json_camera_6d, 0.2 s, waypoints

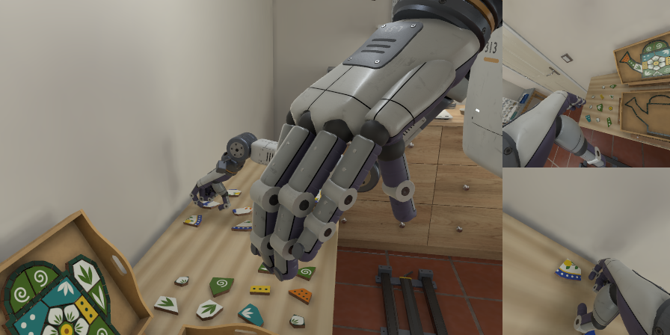R -118 123 1209, 4 94 33, -93 -9 37, 32, tips 16 15 108, 15 80 109, 6 44 74, -10 40 66, -21 39 59. L 63 40 291, 3 94 33, 90 -16 40, 96, tips 15 12 123, 21 -106 124, 4 -106 125, -13 -107 122, -28 -104 102. Base. Camera 1338, -3 -94 -33
{"right": {"position": [-0.118, 0.123, 1.209], "rotation": [-0.378, 0.320, -0.869, -0.925, -0.092, 0.368], "gripper": 0.032, "thumb": [0.016, 0.015, 0.108], "index": [0.015, 0.080, 0.109], "middle": [0.006, 0.044, 0.074], "ring": [-0.010, 0.040, 0.066], "little": [-0.021, 0.039, 0.059]}, "left": {"position": [0.063, 0.040, 0.291], "rotation": [-0.426, -0.286, 0.858, 0.904, -0.162, 0.395], "gripper": 0.096, "thumb": [0.015, 0.012, 0.123], "index": [0.021, -0.106, 0.124], "middle": [0.004, -0.106, 0.125], "ring": [-0.013, -0.107, 0.122], "little": [-0.028, -0.104, 0.102]}, "base": [0.000, 0.000, 0.000]}

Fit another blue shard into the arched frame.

{"right": {"position": [-0.163, 0.144, 1.182], "rotation": [-0.308, 0.323, -0.895, -0.951, -0.073, 0.301], "gripper": 0.032, "thumb": [0.015, 0.015, 0.108], "index": [0.015, 0.080, 0.109], "middle": [0.006, 0.044, 0.073], "ring": [-0.010, 0.042, 0.064], "little": [-0.021, 0.039, 0.059]}, "left": {"position": [0.064, 0.039, 0.291], "rotation": [-0.426, -0.287, 0.858, 0.904, -0.162, 0.395], "gripper": 0.096, "thumb": [0.015, 0.012, 0.123], "index": [0.021, -0.106, 0.124], "middle": [0.004, -0.106, 0.125], "ring": [-0.013, -0.107, 0.122], "little": [-0.028, -0.104, 0.102]}, "base": [0.000, 0.000, 0.000]}
